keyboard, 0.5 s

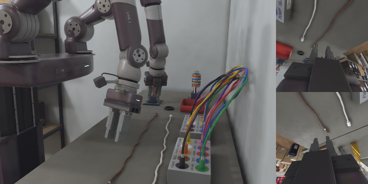R -61 251 636, -22 95 -24, 78 2 -63, 27. L 71 251 1106, -7 95 30, -99 -3 -15, 27. Base. Camera 1257, 0 20 98, 100 0 0

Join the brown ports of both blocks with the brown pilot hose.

R> d1 f12 w6 k13 q13 j8 L> d5 f12 w32 i15 e12
